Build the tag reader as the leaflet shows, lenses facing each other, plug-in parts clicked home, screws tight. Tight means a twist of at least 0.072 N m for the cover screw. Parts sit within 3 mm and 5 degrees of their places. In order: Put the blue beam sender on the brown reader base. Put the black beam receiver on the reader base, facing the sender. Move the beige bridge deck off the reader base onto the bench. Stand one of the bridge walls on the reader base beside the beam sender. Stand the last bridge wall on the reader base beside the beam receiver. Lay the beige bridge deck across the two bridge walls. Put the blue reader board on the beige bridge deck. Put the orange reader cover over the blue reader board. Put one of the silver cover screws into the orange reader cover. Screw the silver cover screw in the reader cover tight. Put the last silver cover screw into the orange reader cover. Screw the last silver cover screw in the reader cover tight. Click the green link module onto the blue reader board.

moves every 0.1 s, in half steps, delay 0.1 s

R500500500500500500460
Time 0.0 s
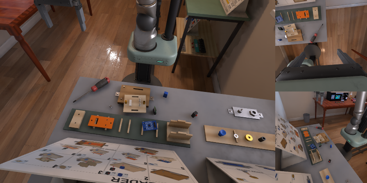C554 R437573372500600500401500513110e498517439

R509504498500500500460
R522512496500502500460
R544524492500504500460
R566540488500506500462
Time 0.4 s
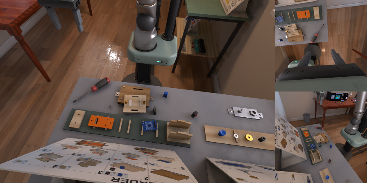C554 R442576371500600500401500514061e500517441

R584548485500506500500
R591550485500506500500
R591552485500508500500
R591552485500508500500
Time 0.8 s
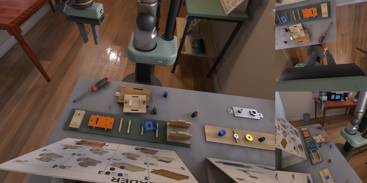C554 R462587368500600500402500520032e505515447

R591552482500508500500
R591552482499508498500
R592552484499508498500
R591552485500506500500
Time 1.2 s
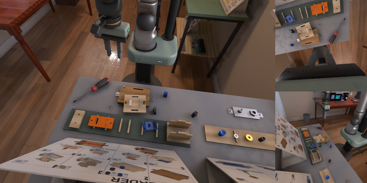C554 R480598365500600500403500525032e507515448

R591552485500506500500
R591552485499508498500
R592552484499508498500
R591552482500508500500
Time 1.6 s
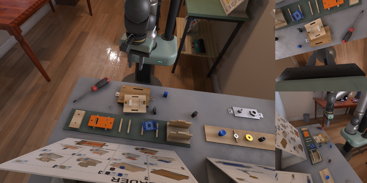C554 R500609361500600500405500530032e509515445

R591552485500508500500
R591552485499506498500
R591552485499506498500
R590554483500508500500
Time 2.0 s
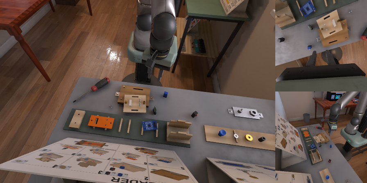C554 R521621358500600500407500536032e512517437

R572554486500506500500
R546554491
R524544495499502498500
R509528498
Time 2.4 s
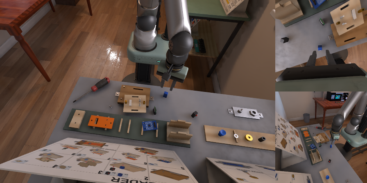C554 R534633355499600500408499539032e516520426

R501514502
hold
hold
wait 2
R499504498
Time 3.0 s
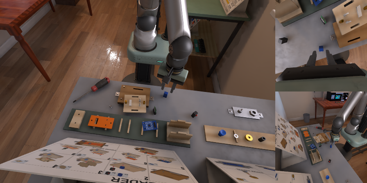C554 R535636355500600500408500540032e516521424

R499510498
R500522500
R500530500
R500532500
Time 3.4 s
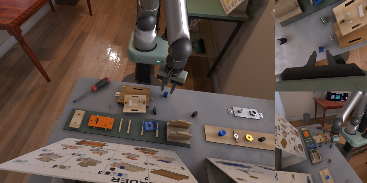C554 R535638355500600500408500540032e516522422

R500530500
R500524500
R500516500
hold
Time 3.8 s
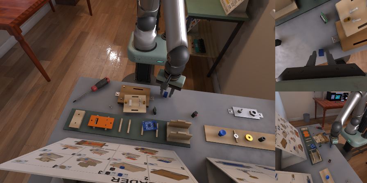C554 R535645355500600500408500540032e517524418

hold
R500500500500500500468
hold
hold
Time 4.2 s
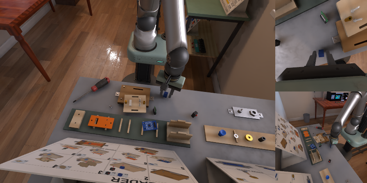C554 R535646355500600500408500540030e517524418

hold
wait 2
R498490501
R496478501502506499500
R482468503500530500500
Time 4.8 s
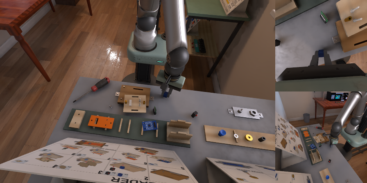C554 R535644355500600500408500540017e517523419

R466466505500554500500
R457476509500568500500
R454488509500574500500
R453492507500576500500
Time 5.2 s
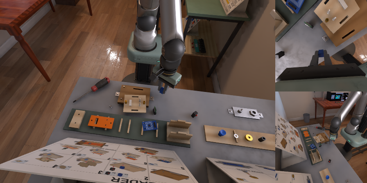C554 R528639356500600500428500570017e516521424

R452492509500578500500
R452494509501578502500
R452494509501578502500
R452494509500578500500
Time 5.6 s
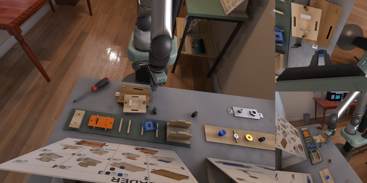C554 R518637358500600500480500598017e515520427

R453492510500576500500
R453492510500576500500
R452494509500578500500
R452494509500578500500
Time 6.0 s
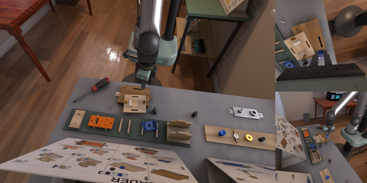C554 R507635360500600500539500592017e514519430

R454492509501576502500
R454492509501578502500
R453494507498578501500
R452494509498578501500
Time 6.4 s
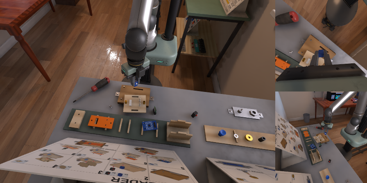C554 R496634362500600501585500553017e513519431

R452498509500574500500
R460514507500564500500
R469528505501550502500
R482526503501528502500
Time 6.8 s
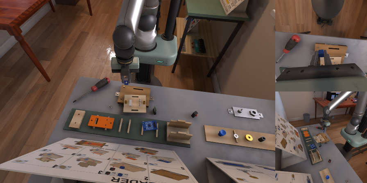C554 R486634364500600500600500500017e512519430

R496518501
R500508500
hold
hold
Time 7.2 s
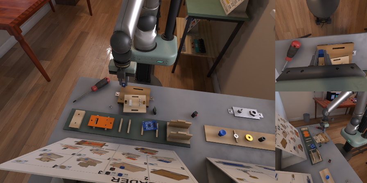C554 R484639364500600500599500487017e512520426

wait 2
R501502502
R501504502
R500506500
R500510500
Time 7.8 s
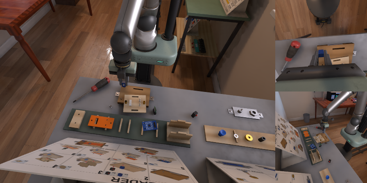C554 R484639365500600500599500488017e512520426

R500514500
R500516500
R500516500
R501516502
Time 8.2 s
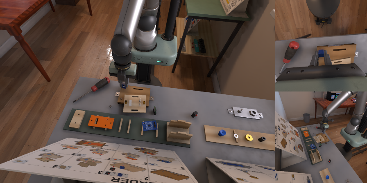C554 R484642365500600500599500488017e512521424

R501520502
R500520500
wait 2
R500514500
R500508500
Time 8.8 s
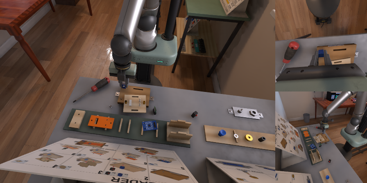C554 R484642365500600500599500488017e512521424

R500502500
R500496500
R500494500
hold
hold
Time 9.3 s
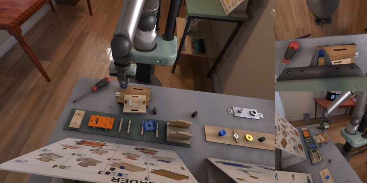C554 R484642365500600500599500488017e512521424

R500498500
R500500500500500500511
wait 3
R500500500
R500492500
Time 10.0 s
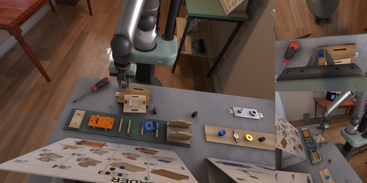C554 R484642365500600500599500488028e512521424

R500480500
R506460498
R517448492500496500504
R547462480500488500500
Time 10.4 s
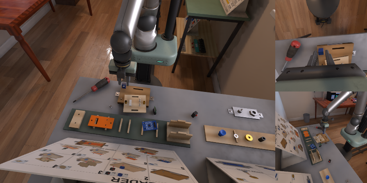C554 R485635364500600500599500488028e512519430

R577482466500480500500
R592494459500476500500
R593498458500476500500
R598502457500474500500
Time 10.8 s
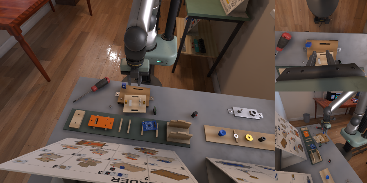C554 R499631358500600500600500501032e515519429

R598502457500474500500
R595500457499476498500
R595500457499474498500
R596500458502474499500
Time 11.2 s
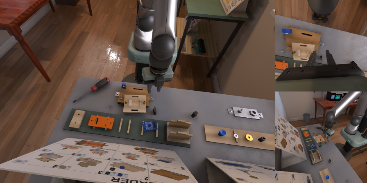C554 R521631348500600500598500521032e522522423

R596500458500476500500
R595500457499476498500
R595500457499474498500
R595502457500474500500
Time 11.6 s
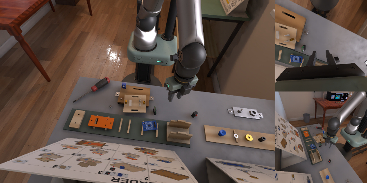C554 R543631339500600500592500539032e530527416

R593504461500476500500
R571520467499482498500
R544532479499488498500e515526469
R520530490
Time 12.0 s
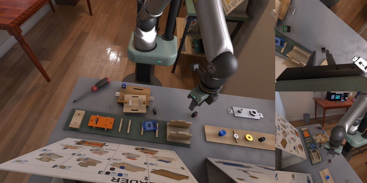C554 R562633331500600500584500555032e538534408

R506520498
hold
R500502500
hold
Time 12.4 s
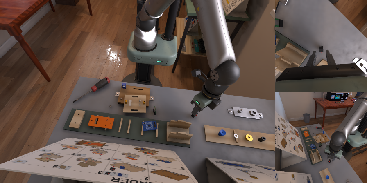C554 R565638329500600500582500557032e539537405

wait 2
R500504500
R500510500
R498518501500502500500
R498524501
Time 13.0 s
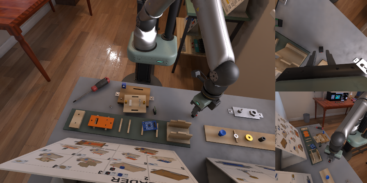C554 R565639329500600500582500557032e539537405

R500528500
R500526500
R500518500
R500510500
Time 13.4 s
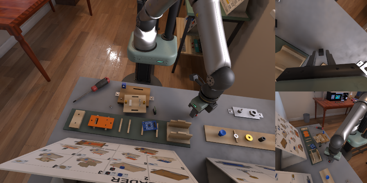C554 R564644329500600500583500556032e540539403

R500506500
hold
hold
R500500500500500500468
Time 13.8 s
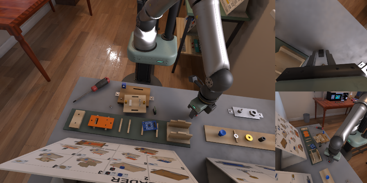C554 R564646329500600500583500556032e540539402

hold
hold
hold
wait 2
R500490500
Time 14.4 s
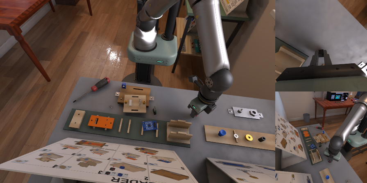C554 R564646329500600500583500556017e540539402

R500478500
R498460501500498500500
R491446502500492500500
R463452507500468500500
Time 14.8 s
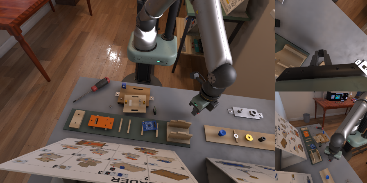C554 R564639330500600500582500557017e540537404

R432470513501444502500
R416486518501432502500
R412494518500426500500
R412498518502426499500
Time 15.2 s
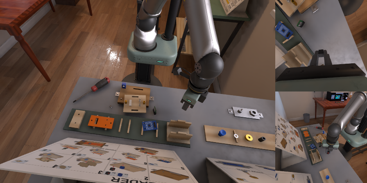C554 R546634333500600500544500590017e527530410

R412498518502426499500
R412498518500424500500
R412498518500424500500
R413498520500424500500
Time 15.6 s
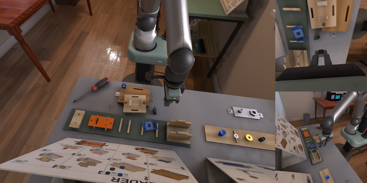C554 R527633337501600500487500599017e516526413

R412498518500424500500
R412498518501426502500
R412500518501426502500
R412498518500424500500
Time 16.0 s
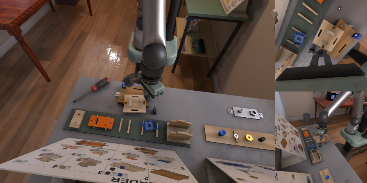C554 R507633341500600500435500576017e507524417

R412498518500424500500
R412498518500424500500
R416502518500428500500
R436518515500446500500
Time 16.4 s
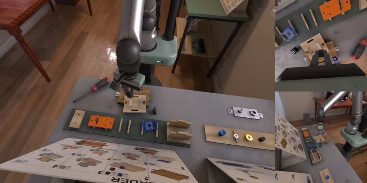C554 R490632345500600500406500535017e500524419

R462532509501466502500
R482530503501484502500
R494518502
R500508500
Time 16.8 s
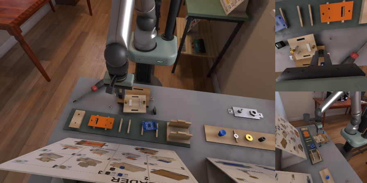C554 R482638347500600501401500513017e495525418

hold
R500500500
hold
R500500500500498500500
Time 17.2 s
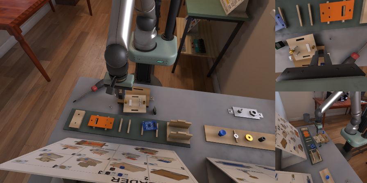C554 R482639347500600501401500513017e495526417

hold
hold
R500502500
R500504500
R500506500
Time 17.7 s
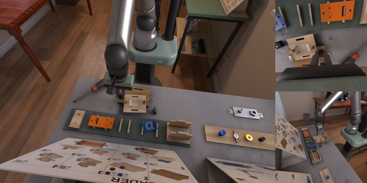C554 R482639347500600501401500512017e495526417

R500508500
R500512500
R500516500
R500518500
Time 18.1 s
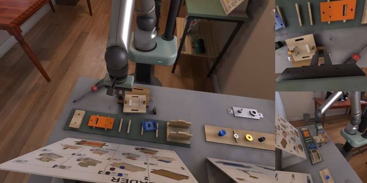C554 R482641347500600501401500512017e494526416

R500516500e489504496
R500520500
R500522500
hold
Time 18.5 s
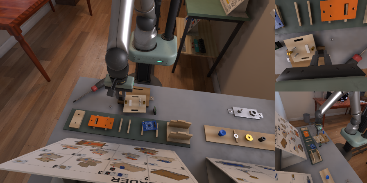C554 R482642347500600500401500512017e493527416

R500520500
R500514500
R500508500
R500502500
R500496500
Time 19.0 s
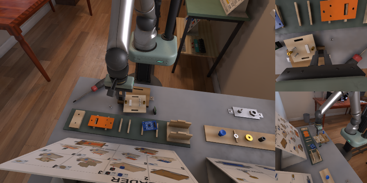C554 R482642347500600500401500512017e493527416

R500494500
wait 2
R500498500
R500500500500498500511
hold
R500500500500500500500
